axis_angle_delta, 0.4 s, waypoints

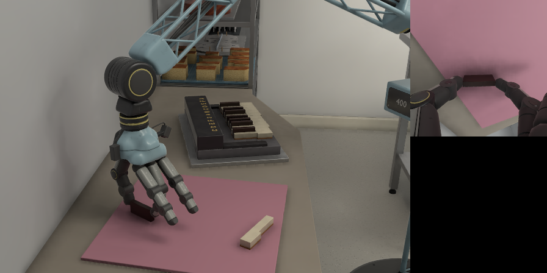R 864 -75 46, -1 4 -100, -43 90 5, 61, tips 0 -42 176, 30 126 156, 0 42 179, -30 127 155. Base. Camera 1117 880 610, -36 -85 -39, -92 39 0

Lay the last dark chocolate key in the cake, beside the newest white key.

position: -1.3 -0.8 5.9; rotation: 0.01 -0.05 1.00 1.9; gripper: 4.6; thumb: 0.0 0.5 -0.1; index: 0.0 0.0 0.0; middle: 0.0 -0.5 -0.1; ring: 0.0 0.0 0.0
base: 0.0 0.0 0.0
